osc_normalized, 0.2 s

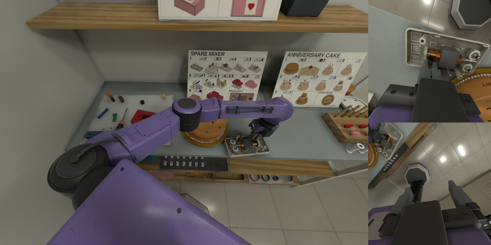R 341 -319 375, 0 0 -100, 0 -100 0, 94. L 557 -93 53, 1 0 -100, -60 80 -1, 11. Base. Head 31 55. Camera 112 37 625, 49 29 -82, 52 -86 0

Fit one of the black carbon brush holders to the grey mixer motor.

[0.000, 0.000, 0.000, 0.000, 0.000, 0.000, -1.00, -0.002, -0.001, -0.014, 0.000, 0.000, 0.000, 1.00, 0.000, 0.000, 0.000, 0.000, 0.000]
